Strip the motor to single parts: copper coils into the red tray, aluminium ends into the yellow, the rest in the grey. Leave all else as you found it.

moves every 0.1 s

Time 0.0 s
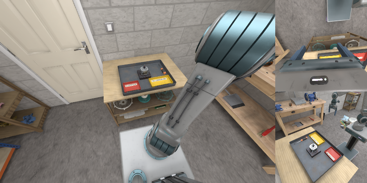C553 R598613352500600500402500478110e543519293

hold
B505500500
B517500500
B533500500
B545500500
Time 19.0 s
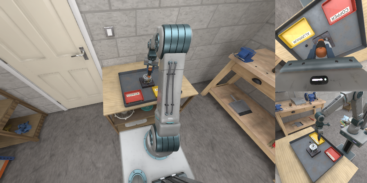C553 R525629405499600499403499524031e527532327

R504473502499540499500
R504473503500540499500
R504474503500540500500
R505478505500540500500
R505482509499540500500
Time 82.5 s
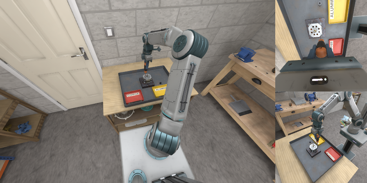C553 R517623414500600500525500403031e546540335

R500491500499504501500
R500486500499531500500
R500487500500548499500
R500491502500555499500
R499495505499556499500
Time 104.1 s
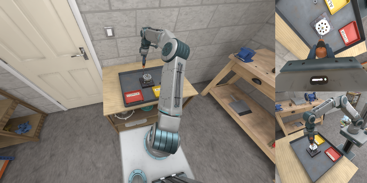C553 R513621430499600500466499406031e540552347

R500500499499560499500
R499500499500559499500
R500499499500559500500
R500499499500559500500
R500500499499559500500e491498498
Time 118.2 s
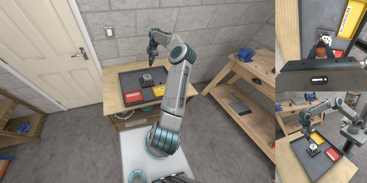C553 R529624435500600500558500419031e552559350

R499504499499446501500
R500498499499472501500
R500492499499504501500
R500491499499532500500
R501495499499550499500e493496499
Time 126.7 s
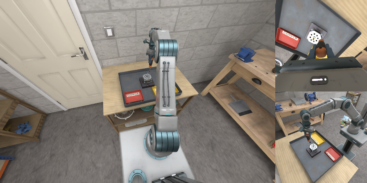C553 R528624434499600500563501578031e530552348

R500504499500475500500
R499504499500451500500
R500504499500442500500
R500504499500440501500
R500504499500440501500
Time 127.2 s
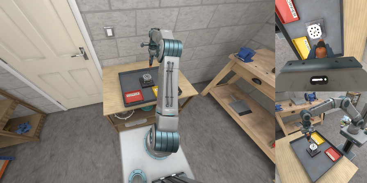C553 R528624434500600500478500597031e533551347

R500504499500440501500e516502501
R500504500500440501500
R501504500500440501500
R501505500500440501500
R500505500500440501500
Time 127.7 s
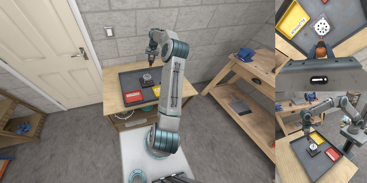C553 R529624434500600500403500524031e540552347

R500505500499441501500
R500505500499441501500
R500505500499440502500e517508503
R500505500499440502500e517509503
R500505500499440502500e514510503
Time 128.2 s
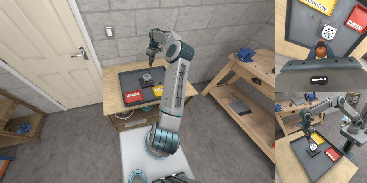C553 R529624434500600500435500424031e546555348

R499505500499440501500e512510504
R499505500499440501500
R499505500499440501500
R499505500499440501500
R499505500499440501500
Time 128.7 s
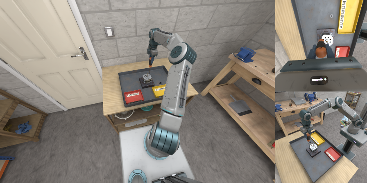C553 R529624435500600501539501408031e551558349

R499505500498440501500
R499504500498446501500e510513504
R500498499499473501500
R501492499499504501500
R501491498499532501500
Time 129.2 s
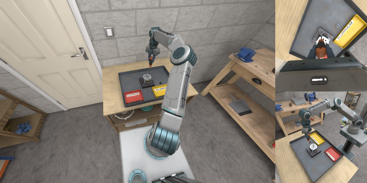C553 R529623434499600500579500439031e554561350

R500496499499550500500
R501499499499558499500
R500499499499559499500
R500499499500559499500e493494498
R500500499500559500500
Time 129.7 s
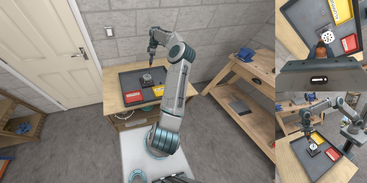C553 R529622434500600500476500403031e549557349

R501500499499559500500
R500499499499560500500
R498499499499560499500
R499500499499559499500
R499500499500559499500
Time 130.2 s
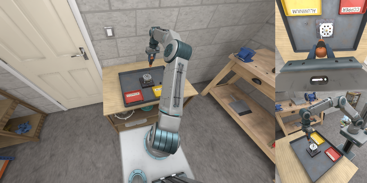C553 R529622433499600499402499480031e543554348

R499500499500559499500e492495498
R499499500500559500500
R500500501500560500500
R499500500499560500500
R499499500499559500500
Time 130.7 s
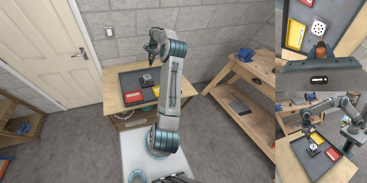C553 R528622433499600499439500580031e538552347

R500499501500559499500
R500500501500559499500
R499500501500559500500
R500500501500558500500e492501501
R500500501499548499500
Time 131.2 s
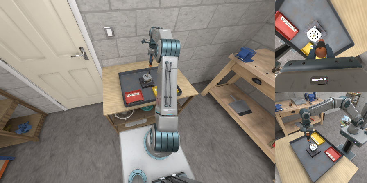C553 R528622434499600500534501594031e532551347

R501502500499535499500
R500507500500519500500
R500510499
R500507500
hold
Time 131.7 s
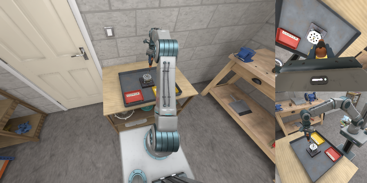C553 R528624434499600500563501578031e530552348

hold
R500504500500475500500
R500504499500450500500
R500504499500441501500
R501504499500441501500
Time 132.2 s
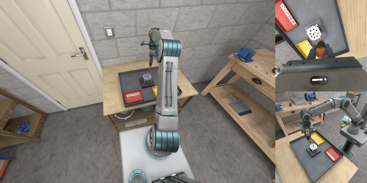C553 R528624434500600500500500600031e532552348

R500504499500441501500e516502501
R500504500500440501500
R501505500500440501500
R500505500500440501500
R500505500500440501500
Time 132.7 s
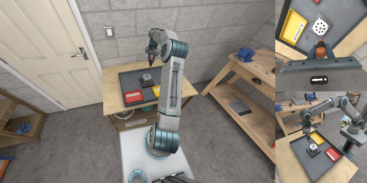C553 R529624434500600500410500545031e539552348

R500505500500440501500
R501505500500440501500
R500505501500440501500e516508503
R500505501499440501500e516509504
R500505501499440502500
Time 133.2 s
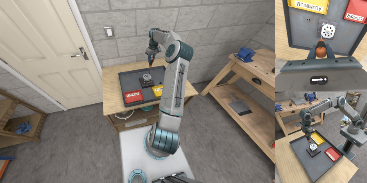C553 R529624434500600500420500440031e545555348

R500505500499440502500
R499505500499440501500
R499505500499441501500
R499505500499441501500
R499505500499440502500e513512504
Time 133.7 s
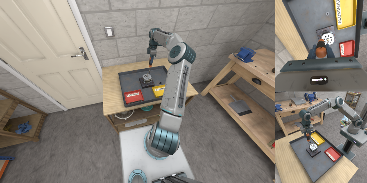C553 R529624435500600501518501402031e550558349

R499505500499440501500e513513505
R499505500499440501500
R499504500499445501500
R500498500499472501500
R500492500499504501500
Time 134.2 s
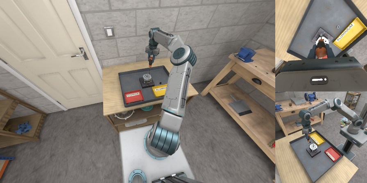C553 R529623435500600500582500442031e554562350

R501491499499533501500
R501495499499551500500
R501499499499558499500
R500500499500559499500e494494498
R500499499500559499500
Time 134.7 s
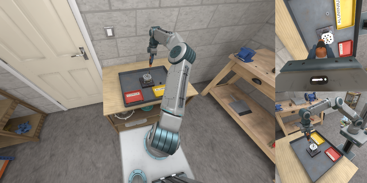C553 R529621434500600500498500400031e551558349

R501499499499559500500
R500499499499559500500
R500500499500559499500
R500500499500559499500
R499500499499560500500
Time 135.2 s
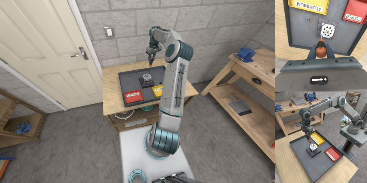C553 R529621434499600499409499458031e545554348

R499500499499560500500
R499499499500559499500e492495498
R499499499500559499500
R500500500500559500500
R499500501500560500500
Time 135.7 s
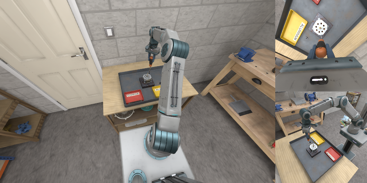C553 R529622434499600500423500564031e540552347

R499500500499560500500
R499499500499559500500
R500500501500559499500
R500500501500559499500e491499501
R499500501500557500500
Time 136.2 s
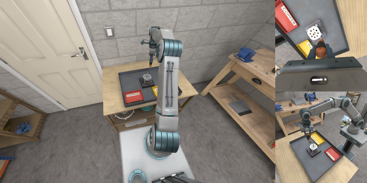C553 R528622434499600499524501597031e533551347

R500501501500548500500
R500502500499535500500
R500506500499519500500
R500509500
R500507500
